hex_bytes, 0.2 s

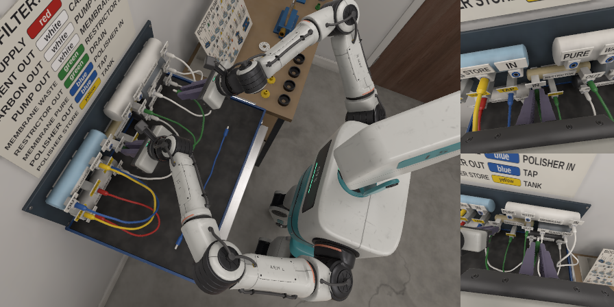R -62 776 503, -66 70 25, 36 0 93, 12. L -231 885 359, -65 71 27, 37 -1 93, 13. Base. Camera 1030, 9 92 37, 100 -10 0

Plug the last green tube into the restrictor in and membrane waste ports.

800800800800800800FF57E380D7ED8047ED802FF4800800800
